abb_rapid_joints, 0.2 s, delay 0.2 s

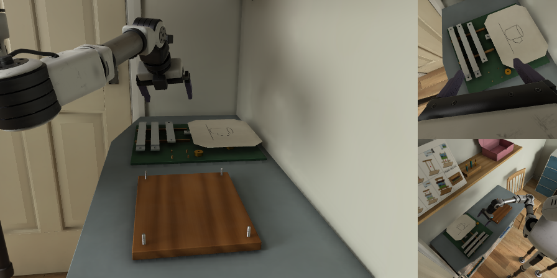R joints 65 87 -78 129 -81 62 -15, 656 125 189, 22 59 -78, 97 -22 11, 110. Torso joints 621. Base. Camera 611 -831 402, 16 93 -34, 99 -16 2
MoveAbsJ [64.8,87.2,-78.0,129.3,-81.1,62.2,-15.3], vmax, fine, tool0;
g_MoveTo 110.0;
Set_torso [620.5];
Set_base [0.0,0.0,0.0];

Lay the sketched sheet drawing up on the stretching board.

MoveAbsJ [69.2,75.9,-83.7,122.1,-79.9,52.0,4.7], vmax, fine, tool0;
Set_base [-0.2,0.2,0.0];
